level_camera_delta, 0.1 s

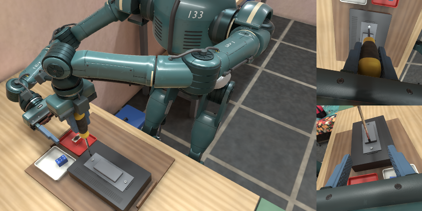R -289 638 500, 77 37 -52, -56 1 -83, 66. L -210 540 451, -1 100 -1, 63 1 77, 29. Base. Camera 773, 0 72 69, 100 0 0

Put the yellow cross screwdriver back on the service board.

R500500500 L499500499500447500472 B500500500
